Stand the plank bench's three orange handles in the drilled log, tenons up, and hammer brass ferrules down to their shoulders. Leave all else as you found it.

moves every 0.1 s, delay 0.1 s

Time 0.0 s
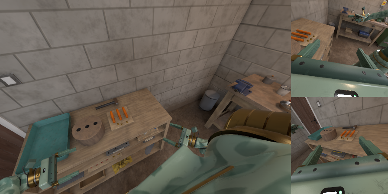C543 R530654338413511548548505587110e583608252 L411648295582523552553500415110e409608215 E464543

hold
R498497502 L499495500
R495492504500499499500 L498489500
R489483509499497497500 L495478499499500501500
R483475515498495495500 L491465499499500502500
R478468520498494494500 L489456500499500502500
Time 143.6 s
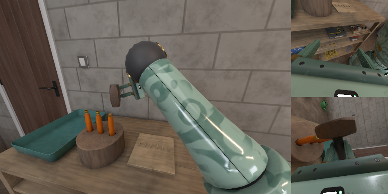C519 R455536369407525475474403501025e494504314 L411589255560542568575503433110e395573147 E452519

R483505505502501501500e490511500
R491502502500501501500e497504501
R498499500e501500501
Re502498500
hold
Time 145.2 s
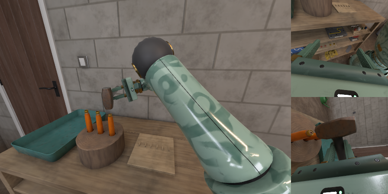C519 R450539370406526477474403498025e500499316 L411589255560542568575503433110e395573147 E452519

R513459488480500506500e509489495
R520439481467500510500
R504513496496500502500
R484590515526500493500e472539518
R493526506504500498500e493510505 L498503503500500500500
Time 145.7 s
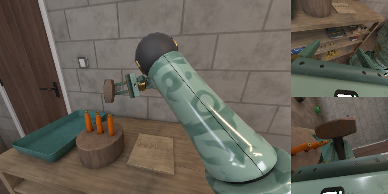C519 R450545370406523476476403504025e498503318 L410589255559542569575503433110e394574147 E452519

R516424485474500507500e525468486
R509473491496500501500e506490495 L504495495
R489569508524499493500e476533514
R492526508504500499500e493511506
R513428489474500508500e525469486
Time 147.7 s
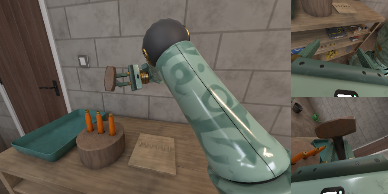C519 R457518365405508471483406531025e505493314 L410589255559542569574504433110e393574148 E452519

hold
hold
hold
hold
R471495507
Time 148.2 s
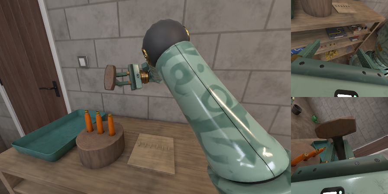C519 R456519365405508471483407532025e506493313 L410589255559542569574504433110e394574147 E452519

R444505516503501500500
R440566521523500495500e455554514
R460609523536500491500e466557518
R496525506506500499500e495512506
R520422483475500508500e519465488
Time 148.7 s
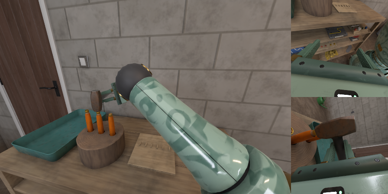C519 R436542373405520474477403509026e491512316 L411590255559542568575503433110e395573146 E452519

R508473491496500502500e505489496
R486570512524499493500e483535510
R492527509503500499500e495512506
R515425487473500509500e518467490
R511469489496500501500e505487495
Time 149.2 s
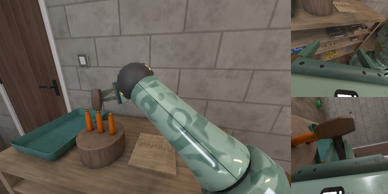C520 R440527370405511472482404523026e495506314 L412589254560542568574503433110e396573145 E452519

R493566506525500493500e483534510
R495524506505500499500e495513507
R510430490473499508500e518468489
R507472492495500502500e505489496
R493565506525500493500e483534511
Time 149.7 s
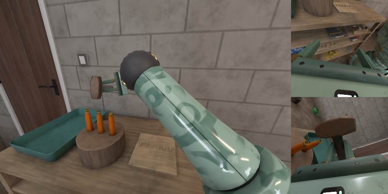C519 R439531371405516473479404517025e494506315 L411589255560542569574504433110e395573146 E452519

R498520504505500499500e495512505
R512429490473499508500e518469490
R507473494494500503500e506490499
R491567509525500493500e483534510
R495522505504500499500e495511504
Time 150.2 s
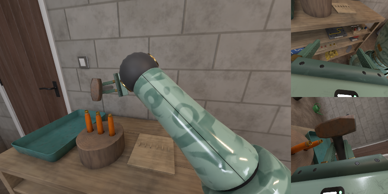C519 R435543374406522476476403503025e488513319 L410589255559542569574504433110e393574148 E452519

R512429488474500508500e517468490
R509470492495500502500e506488497
R492565507525499493500e484534512
R495524505505500499500e494513506
R511429489473500508500e517468489
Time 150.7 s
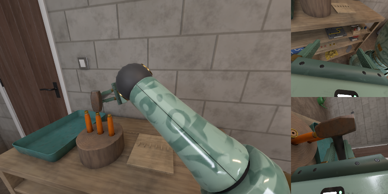C519 R436543373405520474477403508026e491512317 L411590255559542569575503434110e395573146 E452519

R508472492494500502500e506489498
R493566507525499493500e484534511
R497522505505500499500e495512506
R512428489473500508500e518467489
R507471492495500502500e505489497
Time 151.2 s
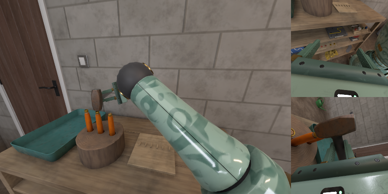C520 R439531370405514472480404521026e495506313 L411590254560542568574503433110e396573145 E452519

R492565508525500494500e483535512
R496522505504500499500e495512506
R514419487470500509500e520463487
R523401478472500510500e522459484
R517450483
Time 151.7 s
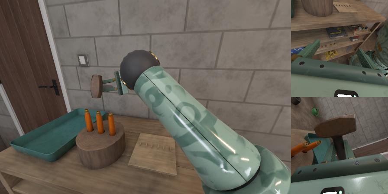C519 R442518368405507471483406531025e495502314 L411589255559542569574504433110e394573147 E452519

R504491497497500502500
hold
hold
R503495494
R500509495503500499500
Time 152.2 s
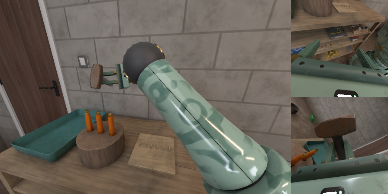C519 R441519368404506471484407532025e495502314 L410589255559542569574504433110e394573147 E452519

R483571515521500493500
R474610530534500489500e477554523
R495526508506500498500e497511506
R520422478475500508500e517462485
R510470489495500503500e505487494
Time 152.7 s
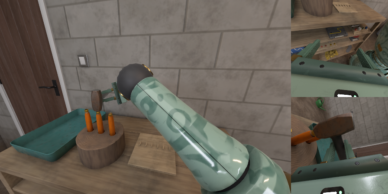C519 R439531370405513472481404521026e493506314 L411589255560542568574503433110e395573146 E452519

R487568516524500493500e485537515
R492529511504500497500e495512505
R515428482475499507500e517463485
R511469487494500503500e505488496
R493562510524500494500e484538514
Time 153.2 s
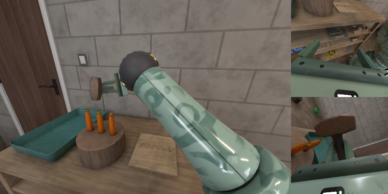C519 R439532371405515473480404517026e493506315 L411589255560542569574504433110e395573146 E452519

R497522507504500498500e495515509
R510434486474499507500e517466487
R506472491494500503500e505489497
R492562511524500494500e484538515
R497522506505500499500e495514508
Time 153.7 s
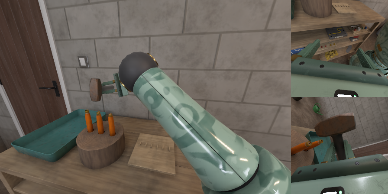C519 R435543374406522476476403504025e488514320 L410589255559542569574504433110e393574148 E452519

R512432485473500507500e517465488
R507473491494500502500e504489495
R490562512524499494500e485538515
R496522507504500499500e495513506
R514430485473500507500e517463485
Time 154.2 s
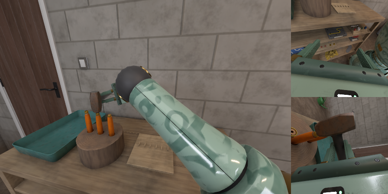C519 R436544373406521474476403509026e490513317 L411590255559542569575503434110e395573145 E452519

R508471490495500503500e506487496
R491564511525499494500e486538517
R497523507504500499500e495514507
R513432485473500507500e516465486
R507472491494500502500e504489495
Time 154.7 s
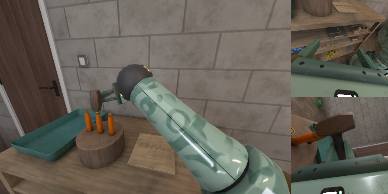C520 R439532370405514472480405522026e495506313 L411590254560542568574503433110e396573144 E452519

R490563511524499494500e486537515
R496523507505500499500e494514505
R513433486474500507500e515467487
R508471491494500503500e505489497
R491563511524499494500e485538515
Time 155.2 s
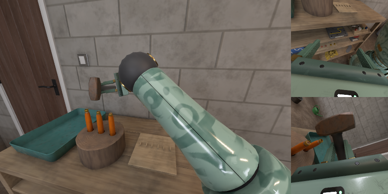C519 R439532371405516473479404517026e492507316 L411589255560542569574504433110e395573147 E452519

R496523507504500499500e496512505
R515419481469500509500e519458482
R524402471472500509500e520455479
R517451480488499504500e509482491
R505492497e501500500
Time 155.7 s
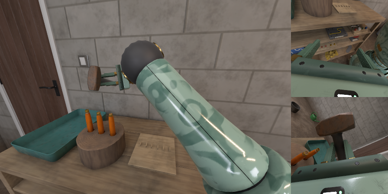C519 R442519367405508471483407532025e494502314 L410589255559542569574504433110e394573148 E452519

R496503506498500501500
hold
hold
hold
hold
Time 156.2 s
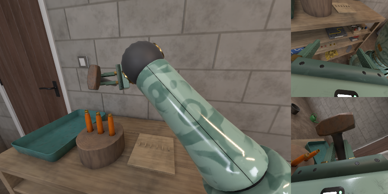C519 R442519368405507471483407532025e495502313 L410589255559542569574504433110e394573147 E452519

hold
R501498498496500502500
R500510501497499501500
R490569523516499493500
R484609538532500487500e483557530
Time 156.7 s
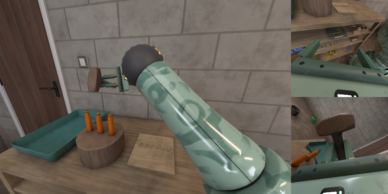C519 R439531372405513470479405525025e492509318 L410589255559542569574504433110e394574148 E452519

R497527510506501498500e497512507
R514421473475501511500e513459479
R507471486496500503500e503487494
R491569521524499490500e489539519
R495529513503499496500e497513507
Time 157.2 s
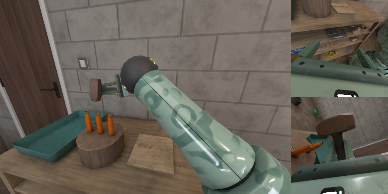C519 R437545376406522474475404512025e490516322 L410590256559542569575504433110e394574148 E452519

R511429478476500510500e512462481
R508469485495500504500e503488493
R496564515524499491500e489540519
R498525510504500497500e496515509
R506433482475500510500e512464482
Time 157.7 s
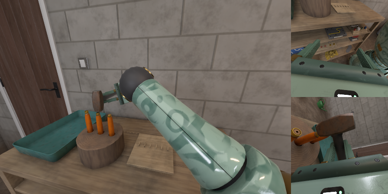C519 R438544375406520473475405516026e491513319 L411590254559542568575503433110e395573145 E452519

R504473489495500504500e504490497
R496564516524499491500e489540520
R500525509505500498500e495516509
R508433481474500510500e511465482
R504472489495500503500e503489494
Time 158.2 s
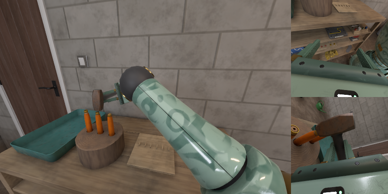C520 R441533371405511471480406529026e495507315 L411590254560542568574502433110e396573144 E452519

R494564517525499491500e489540519
R498525510504500498500e496515509
R508434481474500510500e512464482
R505472488496500503500e503488493
R496564515525499491500e488540518
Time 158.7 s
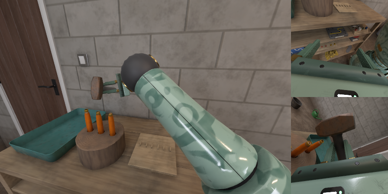C519 R441532371405514471479405524025e494508317 L411589255560542569574504433110e396573147 E452519

R499524509504500498500e496516510
R507435482474500509500e512465482
R504474489495500502500e502490494
R494566516525499491500e488540518
R498525510505500498500e496514508
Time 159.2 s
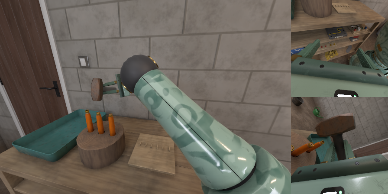C519 R438544376406522474475404511025e489515322 L410589255559542569574504433110e393574148 E452519

R510420477471500511500e514457477
R516402464473500511500
R513454477490499505500
hold
hold
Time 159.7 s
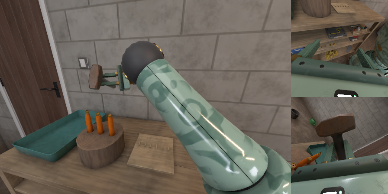C519 R443520367405504469484409538025e494502314 L410589255559542569575504433110e394574147 E452519

hold
R488563519523500492500
R480611536538500485500e479560529
R492538514508500496500e494518508
R513425476475501510500e513460480
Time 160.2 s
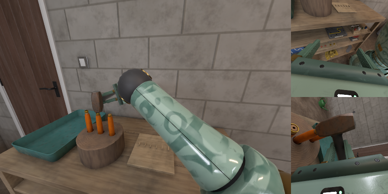C520 R437544375406520473475404515026e492514318 L411590254560542568575503433110e396573145 E452519

R508473486498500502500e503488495
R494566517525499491500e488540518
R497525511504500498500e496514509
R509432481474500509500e513463482
R506472487495500502500e503489495
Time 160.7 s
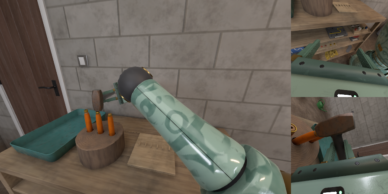C520 R440533371405514471478406525026e495507314 L411590254560542568574502433110e397573144 E452519

R496562514524499492500e488540519
R500522508504500499500e494517508
R509434482474500509500e513465485
R504474490495500502500e504489497
R493564516524499491500e488539517
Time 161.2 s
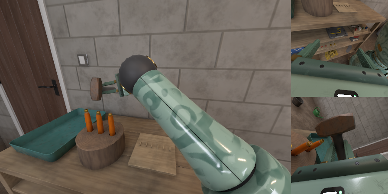C519 R438538374406521473475404514025e491509319 L410589256559542569574504433110e393573149 E452519

R498525509504500498500e496514508
R510432481474500510500e513464484
R505473488496500502500e502489494
R494565515524500491500e487540518
R498526509505500498500e496515509
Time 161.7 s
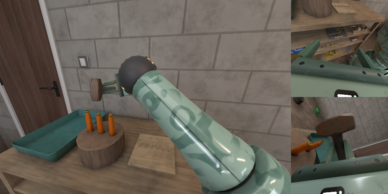C519 R437544376406524474473404508025e488516321 L410589255559542569574504433110e393573148 E452519

R509432482474500509500e513463482
R505473489495500502500e503489495
R494564515524499492500e488540518
R499524509505500499500e495516508
R510432481474500509500e513463483
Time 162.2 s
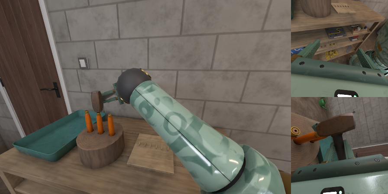C519 R438544375406520473475404513026e490515318 L411590255559542569575503433110e395573145 E452519

R505473488495500501500e503488495
R493565515524500491500e487541518 Le500499500
R498526510505500498500e495516508
R509433482474500510500e513464483
R506473489495500503500e504489497
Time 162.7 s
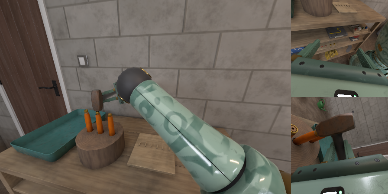C520 R440533371405514471479406526026e494508314 L411590254560542568574503433110e396573144 E452519

R494564515524499491500e489539519
R498525509505500498500
R511421477470500511500
R518403465473500511500
R514454477490500505500
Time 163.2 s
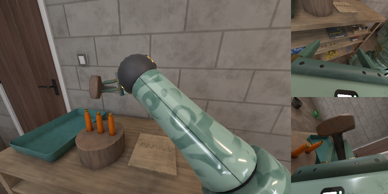C519 R443522367405507470482408535025e495503312 L412589255560542569574503433110e396573145 E452519

hold
R495504506498499500500
R495502503
hold
hold
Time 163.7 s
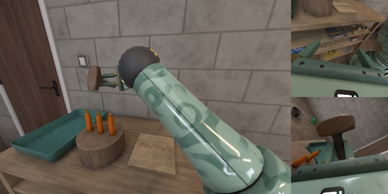C519 R442520367405506469482408536025e493504313 L410589255560542569574503433110e394573147 E452519

hold
R500499500498500501500
R501502500500500501500
R493552517516501494500e493525517
R483610538534500487500e484557530
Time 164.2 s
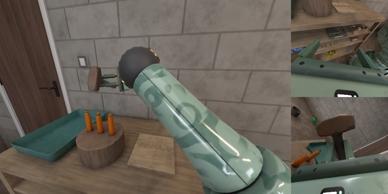C519 R440529370405512471480406526025e491508317 L410589255559542569574504433110e394573148 E452519

R492551518512500495500e494525514
R512431476476500511500e512463482
R511454480490500505500e505478489
R494558516521499492500e490536516
R492547518510500495500e493524512
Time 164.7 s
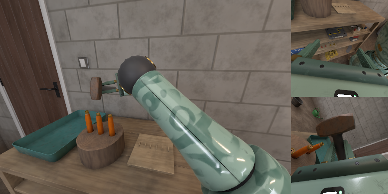C519 R437543376406522473474404511025e488516322 L410589256559542569575504433110e393574149 E452519

R508437483476500510500e511465482
R510453480490500505500e506477489
R498553510522499492500e490535516
R499539511511499496500
R507437484475500510500
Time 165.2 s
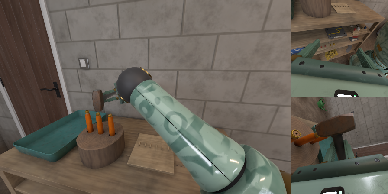C519 R438545375406520473476404513026e489516320 L411589255559542569575504433110e394573146 E452519

R503459486488500504500e506479490
R493557514523499491500e490535516
R497541514511500496500e493524512
R508439483476500510500e510467483
R507455483489500504500e506477489
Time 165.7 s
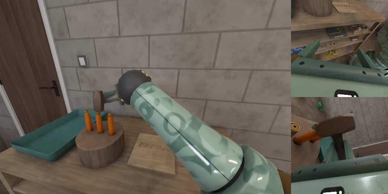C520 R440534371405512471480406527026e493509314 L411590254560542568574502433110e396573144 E452519

R495557513523499491500e490536516
R497542514511500495500
R507440484476500509500
R506455483489500505500e506477489
R496554511522499492500e491534517
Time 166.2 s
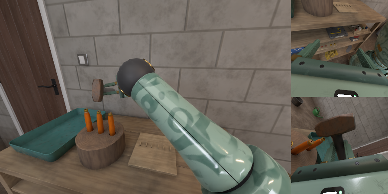C519 R441531370405513471479406525026e493508315 L412589255560542569574503433110e396572146 E452519

R499542512511499496500e494526515
R507438484476500510500e511466483
R505456484489500504500e506477489
R495555512522499491500e489536516
R497542514511500496500e492527513
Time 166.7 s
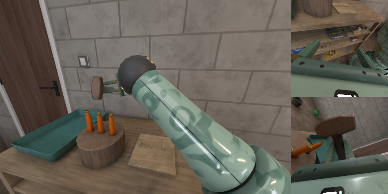C519 R438542375406522474474404510025e488516322 L410589255559542569574504433110e393573149 E452519

R507439484475500510500e510467483
R506456483489500503500e504479489
R496553511522499491500e490534515
R498542512511499495500
R507438484476500510500
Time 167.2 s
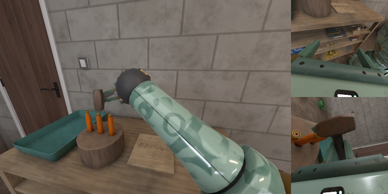C519 R438545375406521473475404513026e489516319 L411589254559542569575503433110e394573146 E452519

R506456484489500505500e505478488
R495556513523499491500e490536516 Le501498500
R498542513511500495500e493525513
R507439483476500509500e511466485
R505456483489500505500e506478491
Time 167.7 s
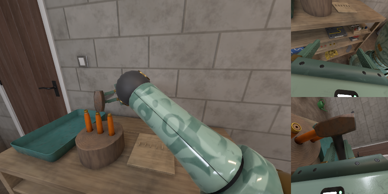C520 R441535371405514471479406526026e492510314 L411590254560542568574502433110e396572144 E452519

R495555513522499492500e490537516 Le501500500
R497544514511500495500e491528513
R508436482475500510500e511464482
R516398463471500513500e516448474
R515440472486499507500e509475486
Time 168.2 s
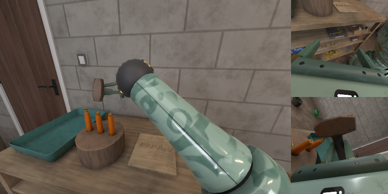C519 R443523367405506470483408535025e495504311 L412589254560542568574503433110e397573145 E452519

R508488493
hold
hold
R498496499501500498500
R498506502507500496500
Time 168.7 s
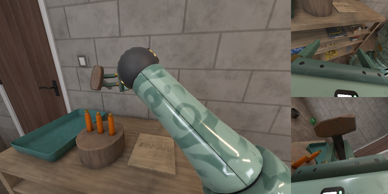C519 R442521367405506469483408536025e492505313 L411589255560542569574503433110e395573147 E452519

R482568523525500491500e484539516
R472610536536500489500e478561523 Le500501500
R493528509507500498500e494516506
R520421475474501508500e515457484
R510470487496500502500e504486495
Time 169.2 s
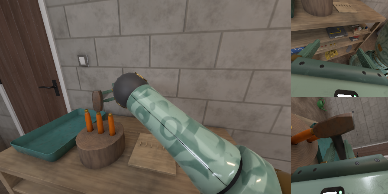C519 R439532371405515472478405523026e490511314 L411589255560542568574503433110e395573145 E452519

R487567517524499493500e487541515 Le500500501
R492530512504500497500e495514505
R515429481474500507500e515459485
R511469486495500503500e504488497
R493561511524499494500e486543515 Le500500501
